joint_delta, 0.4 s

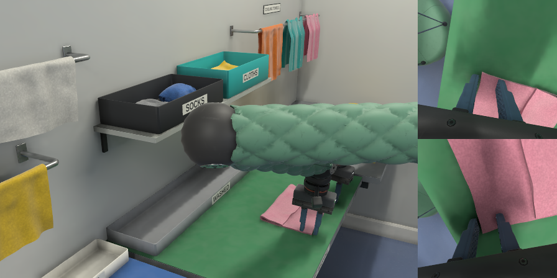R joints 36 46 -61 139 51 -105 173, 471 -145 14, 7 -1 -100, 99 -11 7, 28. L joints 94 34 -122 135 65 -69 20, 477 71 14, 7 1 -100, 99 7 7, 28. Torso joints 651. Base. Camera 206 1148 684, 46 -82 -34, -88 -48 -1

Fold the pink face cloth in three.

R499500499499497502499490 L498499499500496499503490 B500500500
